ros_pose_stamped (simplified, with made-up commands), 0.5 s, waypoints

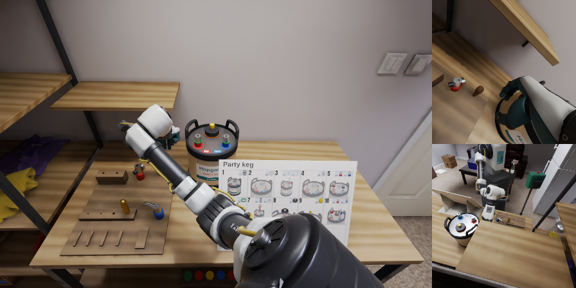R 525 -468 187, -2 0 -100, 60 -80 -1, 34, tips 15 23 124, 24 71 126, 6 71 125, -10 40 66, -21 39 59. Base. Head -56 38. Camera 52 -76 700, 42 -65 -63, -83 -56 2
pose: {position: {x: 0.5249, y: -0.4675, z: 0.1870}, orientation: {x: -0.948, y: -0.317, z: 0.011, w: 0.003}}
gripper: {position: 0.0336}
thumb: {thumb_x: 0.0145, thumb_y: 0.0226, thumb_z: 0.1243}
index: {index_x: 0.0240, index_y: 0.0713, index_z: 0.1255}
middle: {middle_x: 0.0063, middle_y: 0.0710, middle_z: 0.1252}
ring: {ring_x: -0.0095, ring_y: 0.0403, ring_z: 0.0661}
little: {little_x: -0.0214, little_y: 0.0386, little_z: 0.0592}
base: {forward: 0.0000, left: 0.0000, turn_left: 0.000}
head: {pan: -0.979, tilt: 0.663}

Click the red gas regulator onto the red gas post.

pose: {position: {x: 0.5889, y: -0.4391, z: 0.1369}, orientation: {x: -0.807, y: -0.589, z: 0.032, w: -0.017}}
gripper: {position: 0.0338}
thumb: {thumb_x: 0.0147, thumb_y: 0.0224, thumb_z: 0.1243}
index: {index_x: 0.0240, index_y: 0.0714, index_z: 0.1255}
middle: {middle_x: 0.0063, middle_y: 0.0711, middle_z: 0.1251}
ring: {ring_x: -0.0097, ring_y: 0.0405, ring_z: 0.0656}
little: {little_x: -0.0213, little_y: 0.0391, little_z: 0.0591}
base: {forward: 0.0000, left: 0.0001, turn_left: 0.000}
